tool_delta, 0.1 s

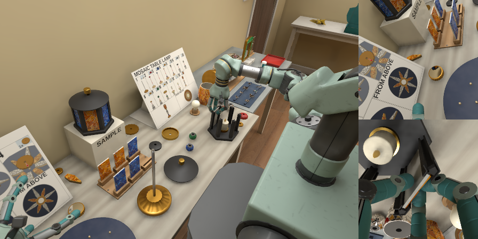R 205 664 955, -4 100 2, -84 -4 55, 5, tips 0 -14 145, 7 5 145, -7 5 146. L -303 529 326, 13 30 94, 99 2 -14, 142, tips 0 82 147, 71 -41 147, -71 -41 147. Base. Camera 767, 3 60 80, 100 -4 0

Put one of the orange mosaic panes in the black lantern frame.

R500500501500500500517t500492501i509504502m490505501 L500500500 B500500500
